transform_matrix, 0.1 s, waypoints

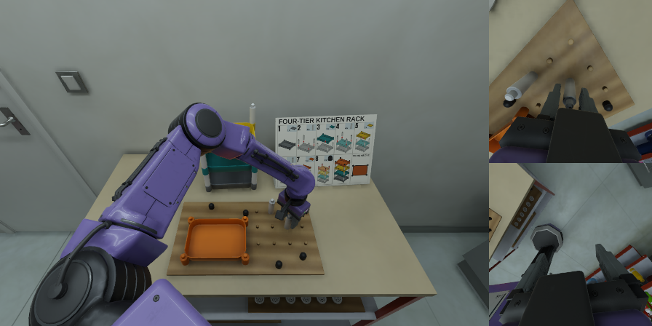R 373 -454 474, 0 0 -100, 0 -100 0, 94. L 541 179 59, -1 0 -100, -20 -98 1, 38. Base. Head 38 44. Camera 116 50 734, 57 44 -69, 61 -79 0
right matrix: 1.000 0.000 0.000 0.373 0.000 -1.000 0.000 -0.454 0.000 0.000 -1.000 0.474; gripper: 0.094
left matrix: 0.979 -0.203 -0.007 0.541 -0.203 -0.979 -0.005 0.179 -0.006 0.006 -1.000 0.059; gripper: 0.038
base: 0.000 0.000 0.000
head: 0.656 0.761

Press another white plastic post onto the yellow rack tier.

right matrix: 1.000 0.001 0.000 0.372 0.001 -1.000 0.000 -0.453 0.000 0.000 -1.000 0.475
left matrix: 0.979 -0.204 -0.004 0.542 -0.204 -0.979 -0.004 0.179 -0.003 0.005 -1.000 0.053
base: 0.001 0.000 0.001
head: 0.654 0.761
